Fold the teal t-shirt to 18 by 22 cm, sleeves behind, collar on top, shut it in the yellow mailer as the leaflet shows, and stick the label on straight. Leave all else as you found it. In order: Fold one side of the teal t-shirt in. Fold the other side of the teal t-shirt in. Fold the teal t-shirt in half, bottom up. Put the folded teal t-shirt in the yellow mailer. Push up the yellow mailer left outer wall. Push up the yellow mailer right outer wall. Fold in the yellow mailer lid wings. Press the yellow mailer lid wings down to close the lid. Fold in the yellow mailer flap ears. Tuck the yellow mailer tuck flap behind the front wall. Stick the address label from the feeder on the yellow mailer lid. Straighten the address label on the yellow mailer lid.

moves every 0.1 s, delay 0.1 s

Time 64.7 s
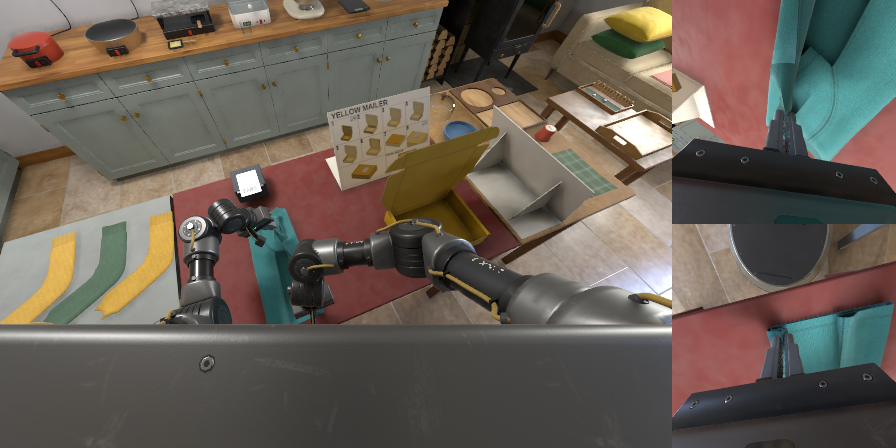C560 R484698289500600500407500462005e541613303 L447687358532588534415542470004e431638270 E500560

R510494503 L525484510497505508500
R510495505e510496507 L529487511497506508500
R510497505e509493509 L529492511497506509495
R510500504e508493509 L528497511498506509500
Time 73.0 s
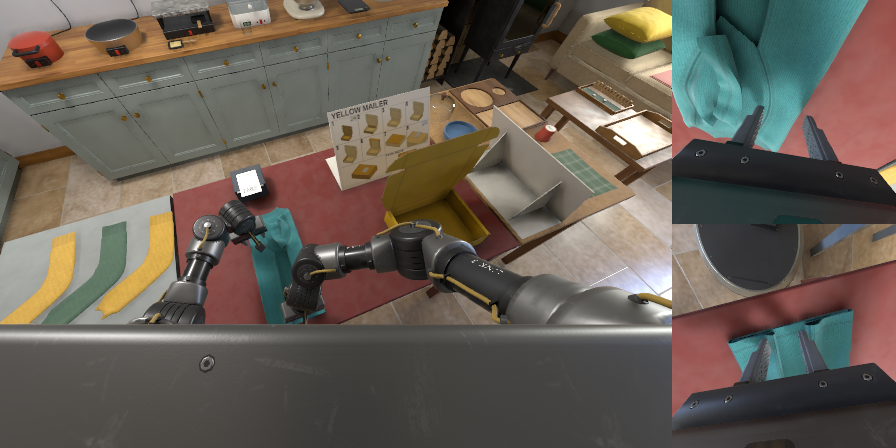C560 R473701285485599494409484462040e541615302 L426699349491598518411500454055e416637267 E500560

R490499496499500503500 L484500494
R494494500 L483500494
R500485508e503491510 L484500493
R506478514e507487515 L484500493
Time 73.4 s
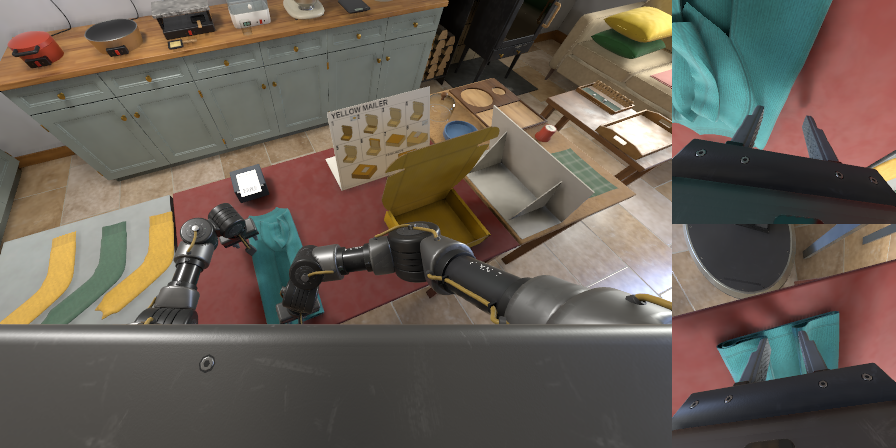C560 R469699284481598493410480462040e541614303 L419699346491598518411500454055e413637264 E500560

R509476516e509486516 L484500494
R513479521501500499500 L485496494500501500497
R518484530503500497500 L489490492500504500500
R522489536504501495500 L492484490499507500500
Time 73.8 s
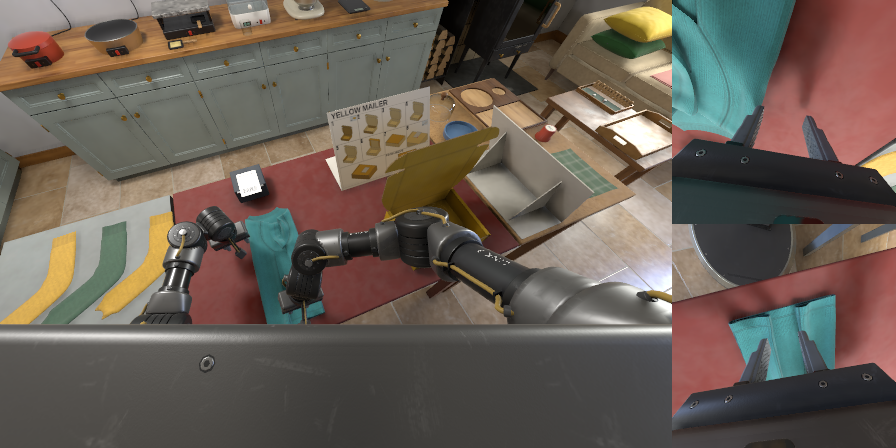C560 R473691292482598494410481462040e545608310 L412698343491598518411500455055e412638261 E500560

R523491538505501494500 L490480488498510500500
R523491539506500494500 L489477488498511500495
R524491539506500494500 L488476487499511500500
R524491539505500494500e507481515 L490479487499510500497e552500515
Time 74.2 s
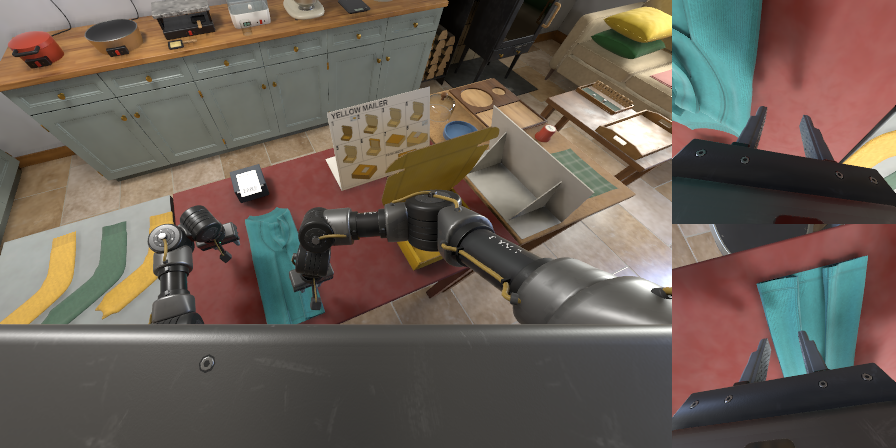C560 R483687308490599502408491461040e548602315 L408690339494598518405500468047e426639263 E500560

R523490539506501494500 L492482488498509500500e547498515
R518492530505501495500 L495488491498506500500e531496511
R509496515 L497493495e514497506
Le503499502
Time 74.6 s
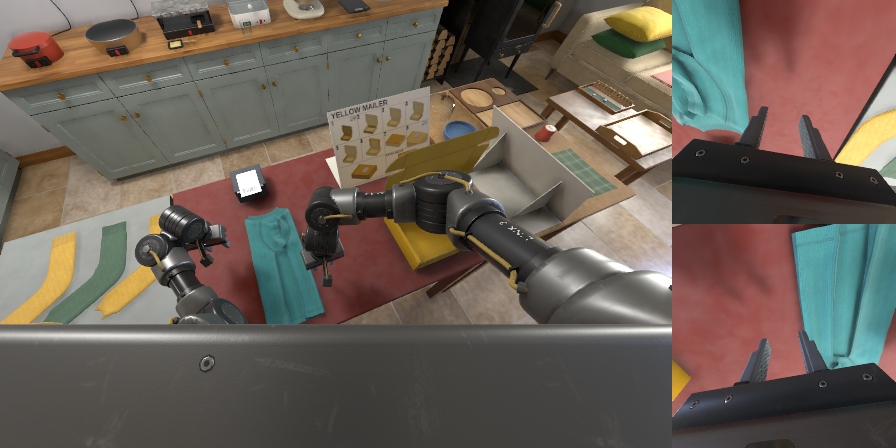C560 R490683321496600508407500462040e550596319 L404684335496598517402500478044e438638267 E500560

hold
hold
hold
R501500500
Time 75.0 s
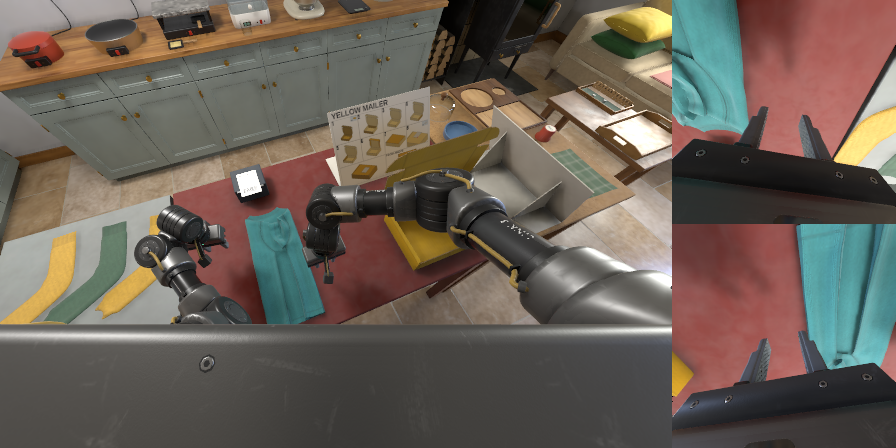C560 R491683322497600509407501462040e550596320 L404683335496598517402500478044e439638268 E500560

B500500503
B500500515
B500500531
R498499500 L498500499 B500500547
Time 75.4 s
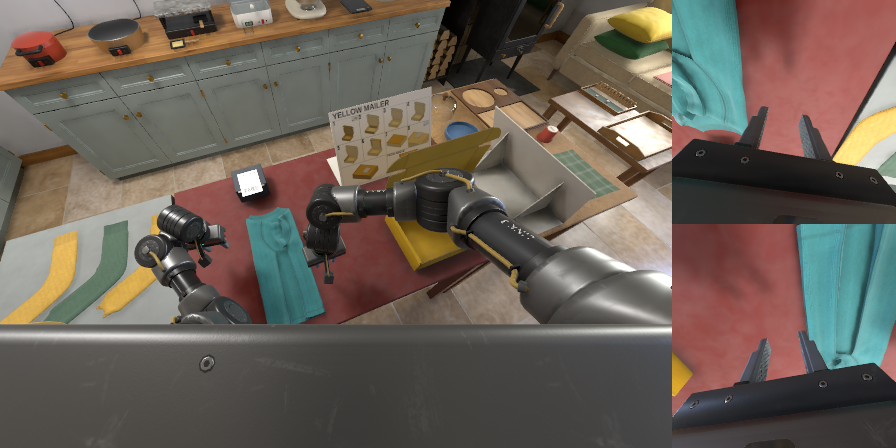C560 R491683322497600508407500462040e550596319 L404683335496598517402500478044e439638268 E500560

R497499500500499500500 B500500558
L498500499 B500500566
B500500570
B500500570
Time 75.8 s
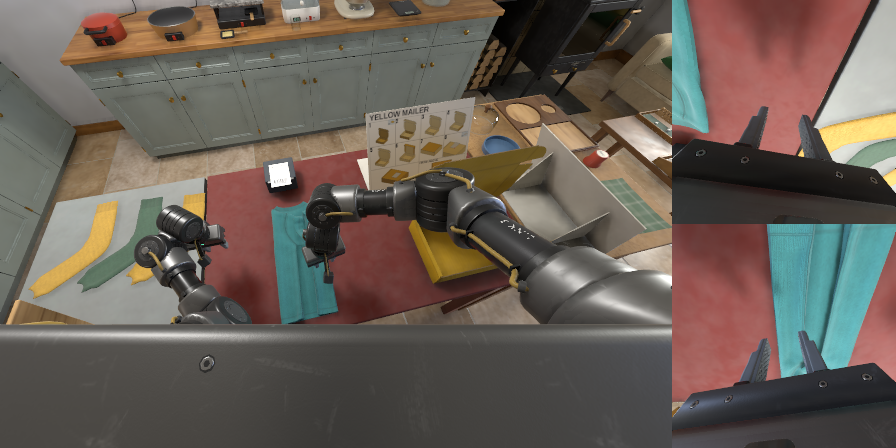C560 R491683322497600508408500461040e550596319 L404683334496599517402500478044e440638268 E500560

B500500564
B500500555
B500500542
B500500527
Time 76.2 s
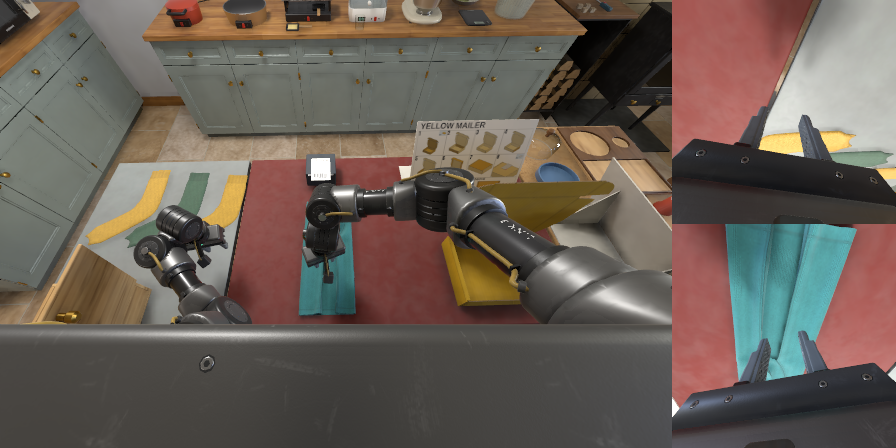C560 R491683322497600508408500461040e549596320 L404683334496598517402500478044e439638267 E500560

R502500500 L502499501 B500500512
R503501500 L503500501
R502501500
hold
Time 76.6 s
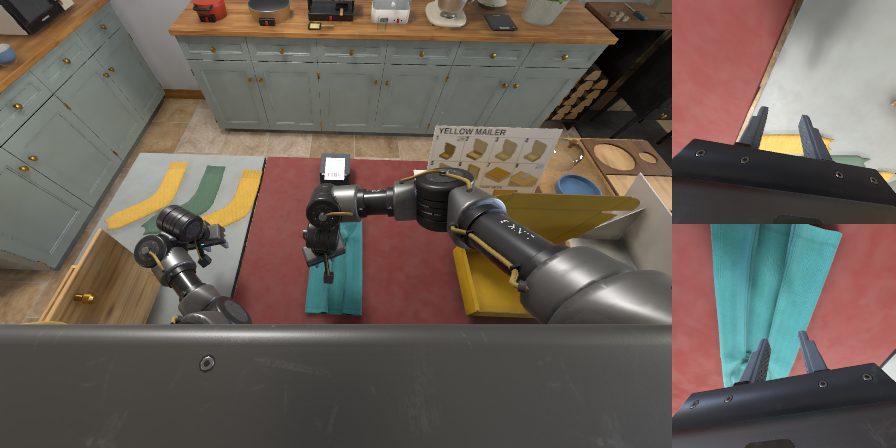C560 R491683322497600508408500461040e551596320 L404683335496598517402500478044e439638268 E500560

L499500500
hold
hold
hold
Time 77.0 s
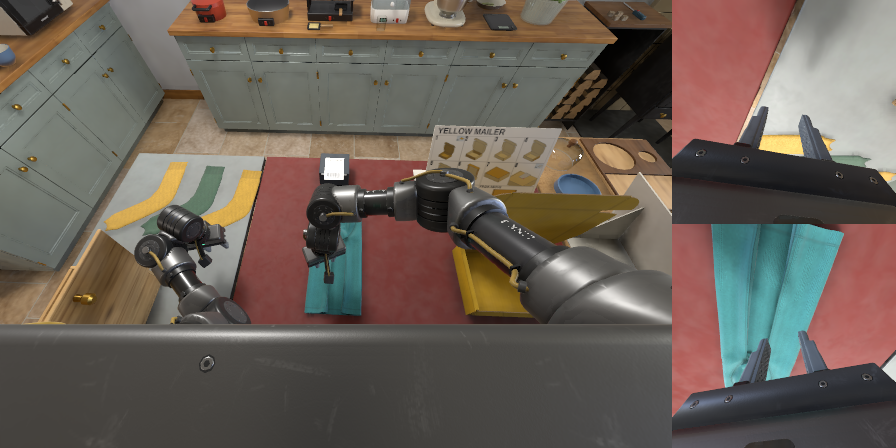C560 R491683322497600508408500461040e551596320 L404683335496598517402500478044e439638268 E500560

hold
R504498508501498501500 L507498504500503500500
R507496516501495501497 L513497509501506500497e503500499
R511495523502494501500 L518497513501509500500e503500498
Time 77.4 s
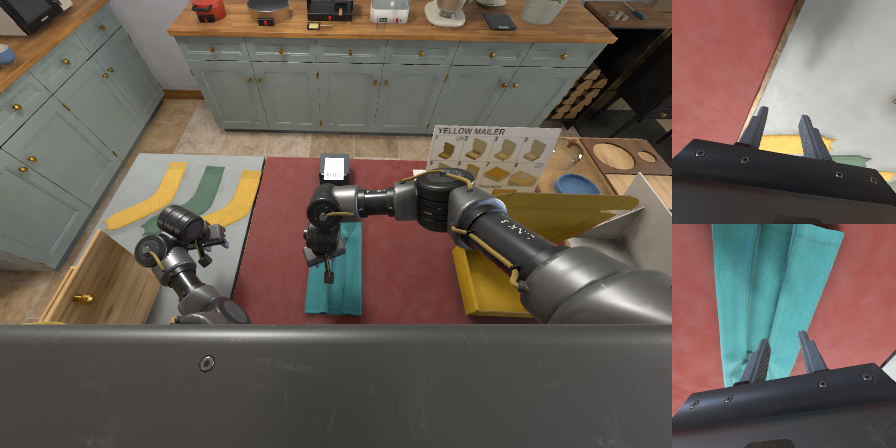C560 R492683324496600509409500460040e553595321 L406683336497598517402500481044e440638268 E500560

R513496526502493502500 L520498514501510499500e502500499
R514496528502492502500 L522497516501511499500e504498504
R515495531502491502500 L524496516502511499500e504497508
R515494533503490503500 L526496518502512499500e504496511
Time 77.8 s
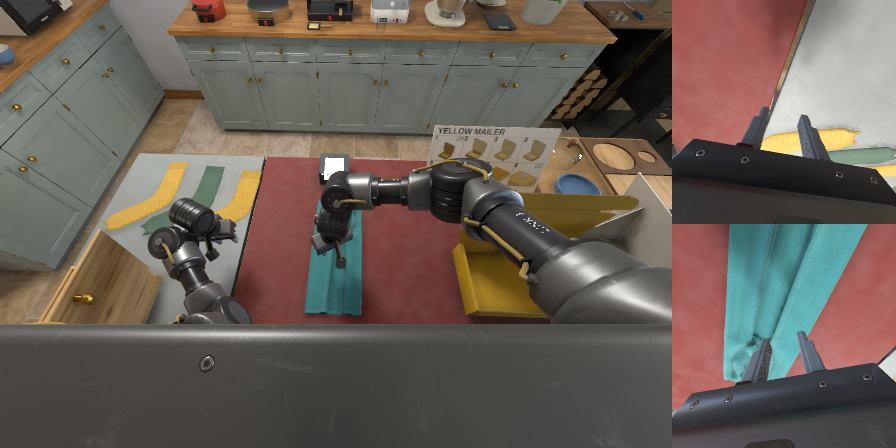C560 R497681335493599511413499450037e560591324 L414682342500598519400501495041e441638269 E500560

R516494535503490503500 L527497519502513499500
R517494536503490503497 L529496520502514499497
R517494536503489502500 L530496521502515499500
R518494536503489502500 L531496521501515499500
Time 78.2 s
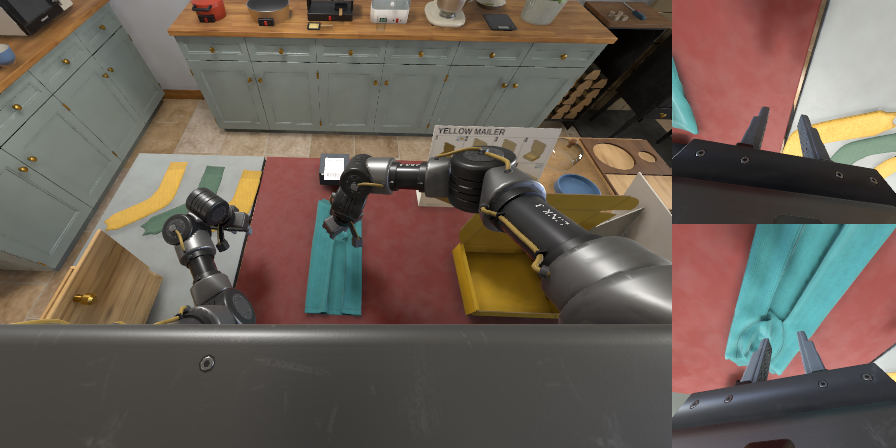C560 R503679349487598513422498438037e568586326 L426680350505598521401502514039e442636274 E500560

R518494537503489503500 L532495522502515499500
R517494537504489503500 L532495522502515499500
R516494535503490503500e508487504 L532495523502516499500
R515494533503490502500 L533495523502516499500
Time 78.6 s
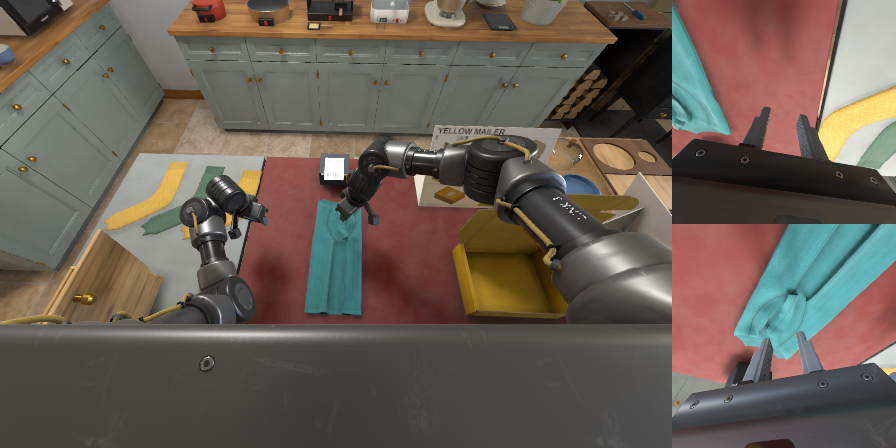C560 R510677364481597515433499426034e572582327 L439679359510597521407502536038e440633281 E500560

R514494532503491502497 L532495522502516499497
R514495529503491502500 L532496522502516499500
R513495527503492502500 L532496522502516499496
R511496523502493502500 L532495521502515499500
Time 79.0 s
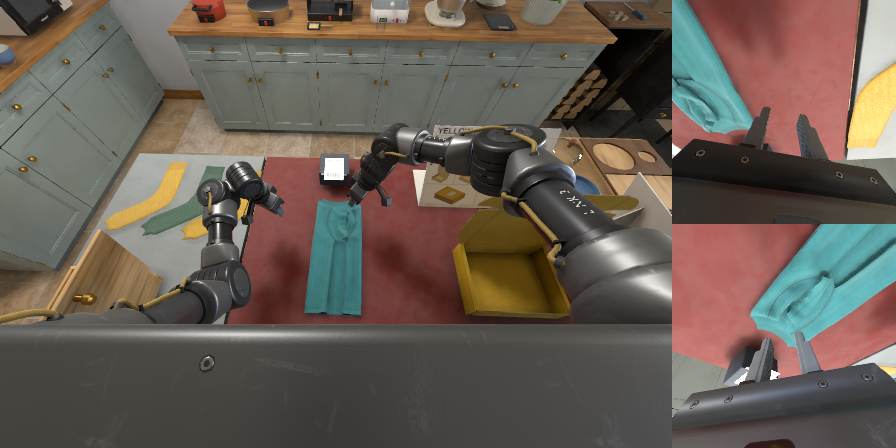C560 R516674377476596516443500418031e572578329 L452677368516597520417502556034e438628290 E500560

R509497518501495502500 L530495520502514499500
R505497511501497501500 L529495519502514499500
L528496519502514499500
L527496518502513498497
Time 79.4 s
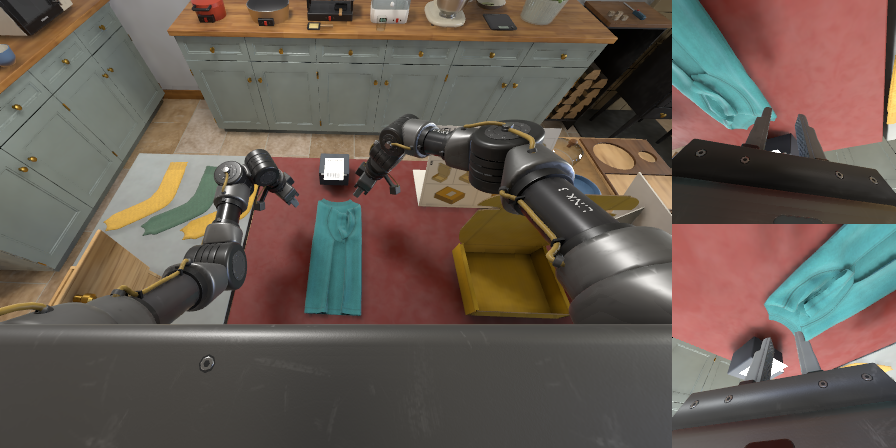C560 R519673383473595516448500414031e571578329 L463676375520596519429501570034e437623297 E500560

L526496517501512499500
L524496515501511499500
L522496514502510499500
L518497512502509499500
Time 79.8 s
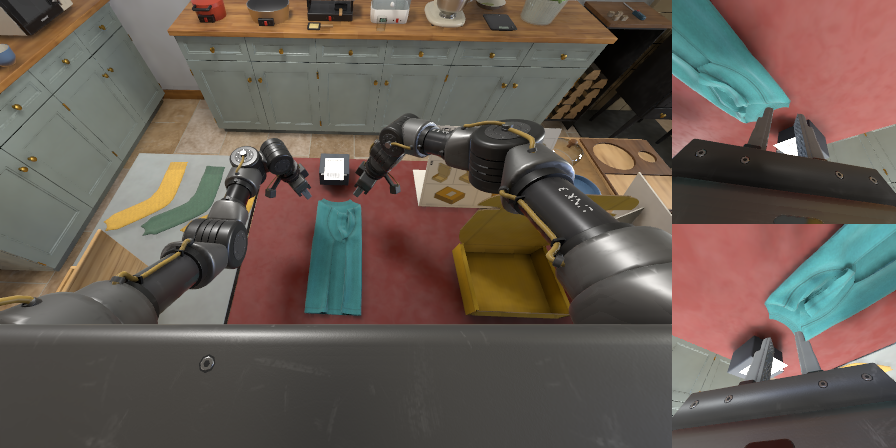C560 R519673383473595516449500414031e571578329 L474674383525596516442501582031e439614306 E500560

R500500500 L515497510501508500500
L508498506
hold
hold
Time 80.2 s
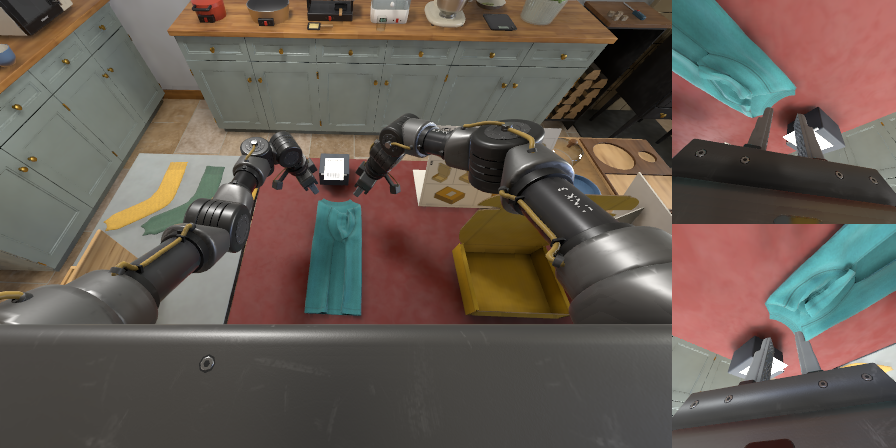C560 R519673384473595516449500414031e571578329 L480673387526595515451500587031e441608312 E500560

hold
hold
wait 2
R500505500e500503501 L500504500e499505500
R500512500e500511501 L500512500e499513500
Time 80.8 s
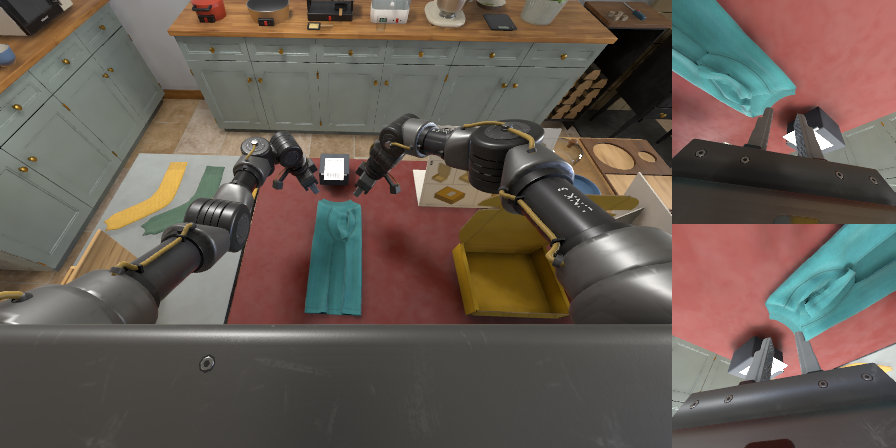C560 R519673384473595516449500414031e571578329 L480673387527595515451500587031e441608312 E500560

R500520499e500520500 L500521500e499520500
R500525500e499525499 L500526500e500522500
R500527500e497525499 L500526500e500522500
R500524500e498523500 L500524500e500522500
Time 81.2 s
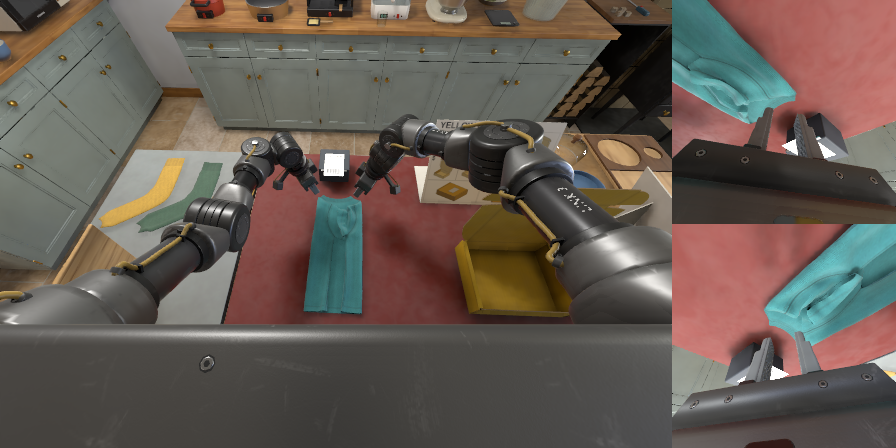C560 R519674383473595516448500414031e570579329 L480674387527595515451500587031e441609312 E500560

R500522500e499522500 L500522500e500522500
R500521500e500522500 L500521499e500522500
R499517500e502519501 L501517500e500521500
R500510500e504512501 L500510500e500517500
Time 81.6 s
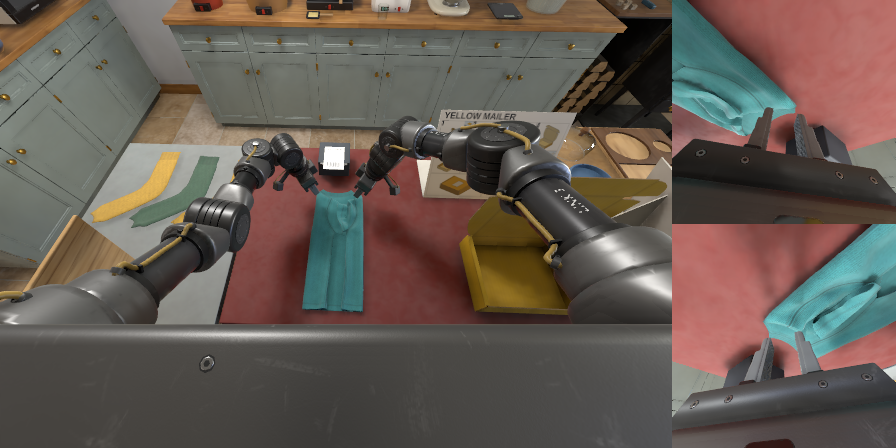C560 R519675384473595516449500414031e570579329 L480675387527595515451500587031e441609312 E500560

hold
hold
hold
hold
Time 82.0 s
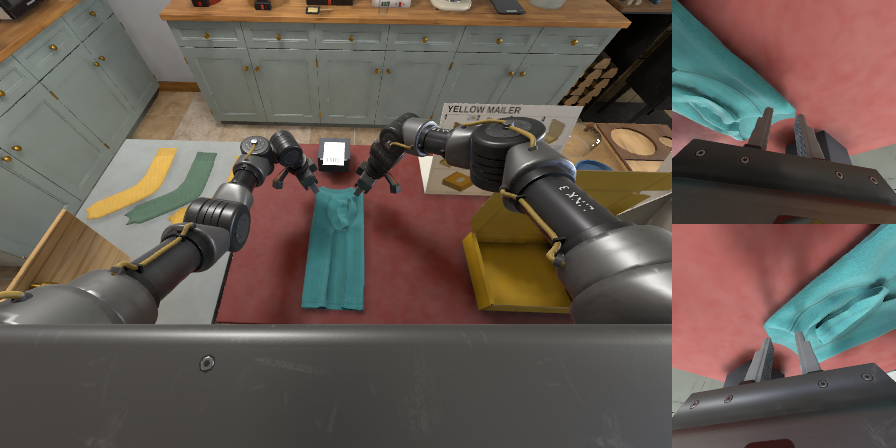C560 R519673384473595516449500414031e571577329 L480673387527595515451500587031e441608312 E500560

hold
hold
Re501509497
Re501517494
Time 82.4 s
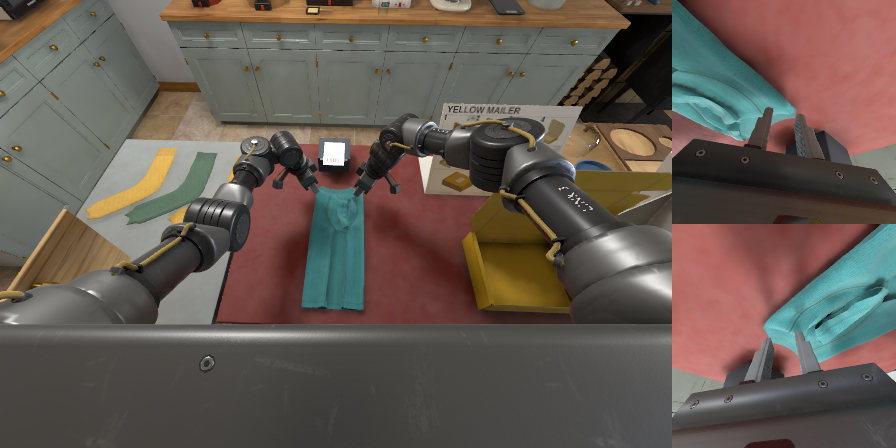C560 R519673383473595516449500414031e571578329 L480673387527595515451500587031e441608312 E500560

R500500499e501521492
Re500519492
Re499519492
Re498518492
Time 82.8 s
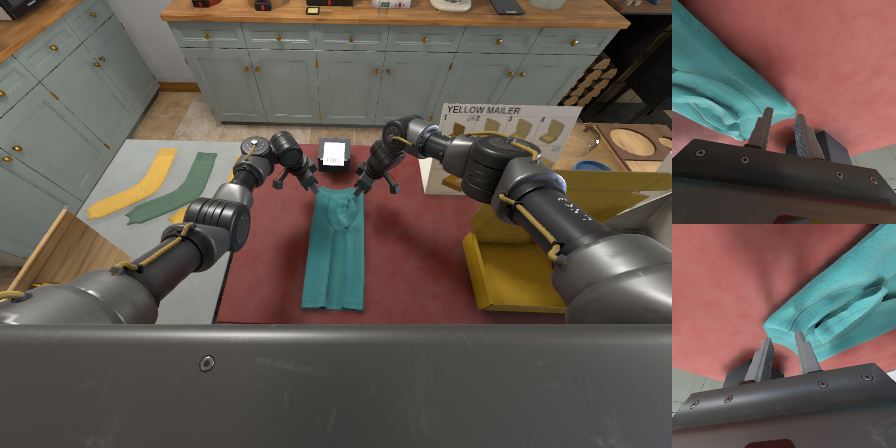C560 R519673383473595516449500414031e571585326 L480673387527595515451500587031e441608312 E500560

Re497518492
Re496517491
Re496517491
Re495517491
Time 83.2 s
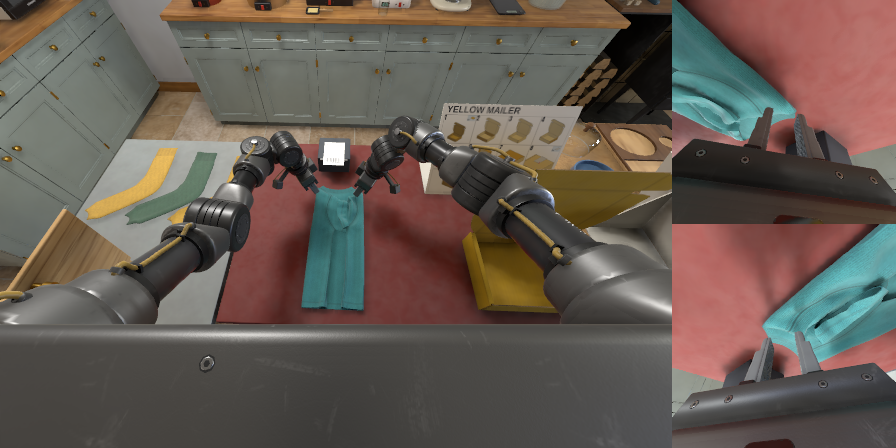C560 R519673383473595516449500414031e570593322 L480673387527595515451500587031e441608312 E500560

Re495517491
Re494516490
Re493516489
Re492517489
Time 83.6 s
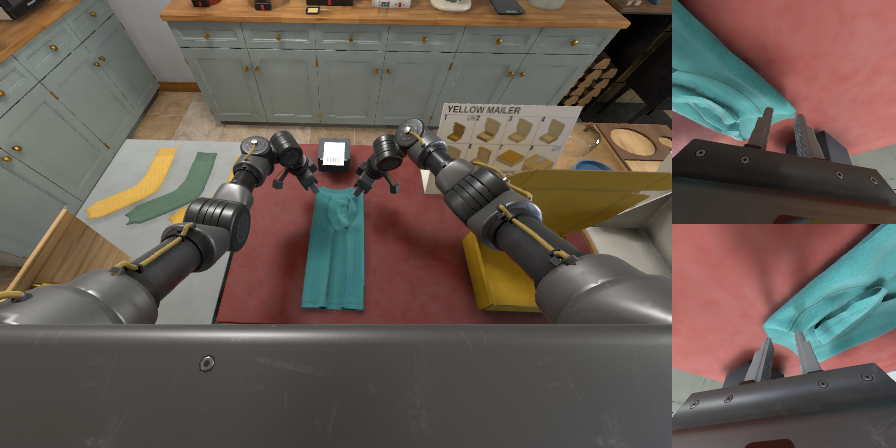C560 R519673383473595516449500414031e567600318 L480673387527595515451500587031e441608312 E500560

Re492518488
Re490518487
Re489517487
Re487517486
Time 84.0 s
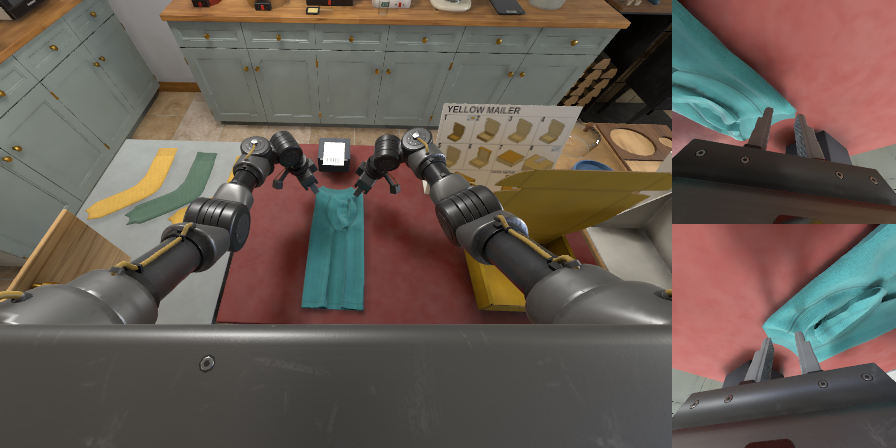C560 R519673383473595516449500414031e563607313 L480673387527595515451500587031e441608312 E500560

Re486517485
Re484516485
Re484515484
Re483514484
